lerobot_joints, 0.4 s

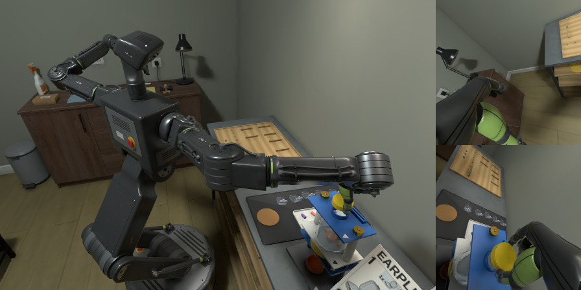R joints 62 120 -67 61 141 -84 -87, 166 -713 307, 10 -11 -99, 88 48 4, 29, tips 15 17 124, 15 78 125, 6 44 63, -10 42 56, -22 41 51. L joints 62 115 -35 112 108 -75 7, 312 482 386, 0 0 -100, -100 0 0, 96, tips 15 12 123, 21 -106 124, 4 -106 125, -13 -107 122, -28 -104 102. Torso joints 396. Base. Camera -415 -793 815, 61 57 -55, 67 -74 -3
{"right_j1.pos": 61.6, "right_j2.pos": 120.5, "right_j3.pos": -67.0, "right_j4.pos": 61.2, "right_j5.pos": 141.5, "right_j6.pos": -83.8, "right_j7.pos": -87.4, "right_grip.pos": 31, "right_thumb_x.pos": 14.8, "right_thumb_y.pos": 16.8, "right_thumb_z.pos": 124.3, "right_index_x.pos": 14.7, "right_index_y.pos": 77.8, "right_index_z.pos": 125.5, "right_middle_x.pos": 6.1, "right_middle_y.pos": 44.5, "right_middle_z.pos": 62.9, "right_ring_x.pos": -10.1, "right_ring_y.pos": 42.1, "right_ring_z.pos": 56.1, "right_little_x.pos": -21.9, "right_little_y.pos": 41.4, "right_little_z.pos": 50.6, "left_j1.pos": 62.0, "left_j2.pos": 114.9, "left_j3.pos": -35.3, "left_j4.pos": 111.8, "left_j5.pos": 108.5, "left_j6.pos": -74.7, "left_j7.pos": 6.6, "left_grip.pos": 100, "left_thumb_x.pos": 15.0, "left_thumb_y.pos": 12.0, "left_thumb_z.pos": 123.1, "left_index_x.pos": 21.1, "left_index_y.pos": -105.7, "left_index_z.pos": 124.2, "left_middle_x.pos": 4.0, "left_middle_y.pos": -106.2, "left_middle_z.pos": 125.3, "left_ring_x.pos": -12.5, "left_ring_y.pos": -106.9, "left_ring_z.pos": 121.5, "left_little_x.pos": -28.1, "left_little_y.pos": -104.4, "left_little_z.pos": 102.2, "t1.pos": 395.5, "forward.pos": 0.0, "left.pos": 0.0, "turn_left.pos": 0.0}

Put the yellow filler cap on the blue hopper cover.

{"right_j1.pos": 63.2, "right_j2.pos": 120.1, "right_j3.pos": -69.8, "right_j4.pos": 60.8, "right_j5.pos": 141.2, "right_j6.pos": -83.1, "right_j7.pos": -88.9, "right_grip.pos": 15, "right_thumb_x.pos": 15.5, "right_thumb_y.pos": 31.0, "right_thumb_z.pos": 122.2, "right_index_x.pos": 16.2, "right_index_y.pos": 62.8, "right_index_z.pos": 123.4, "right_middle_x.pos": 6.1, "right_middle_y.pos": 44.5, "right_middle_z.pos": 62.8, "right_ring_x.pos": -10.6, "right_ring_y.pos": 41.6, "right_ring_z.pos": 56.7, "right_little_x.pos": -21.5, "right_little_y.pos": 41.4, "right_little_z.pos": 50.4, "left_j1.pos": 62.0, "left_j2.pos": 114.9, "left_j3.pos": -35.3, "left_j4.pos": 111.8, "left_j5.pos": 108.5, "left_j6.pos": -74.7, "left_j7.pos": 6.6, "left_grip.pos": 100, "left_thumb_x.pos": 15.0, "left_thumb_y.pos": 12.0, "left_thumb_z.pos": 123.1, "left_index_x.pos": 21.1, "left_index_y.pos": -105.6, "left_index_z.pos": 124.2, "left_middle_x.pos": 4.0, "left_middle_y.pos": -106.2, "left_middle_z.pos": 125.3, "left_ring_x.pos": -12.6, "left_ring_y.pos": -106.9, "left_ring_z.pos": 121.5, "left_little_x.pos": -28.2, "left_little_y.pos": -104.3, "left_little_z.pos": 102.2, "t1.pos": 395.5, "forward.pos": -0.1, "left.pos": 0.0, "turn_left.pos": 0.0}
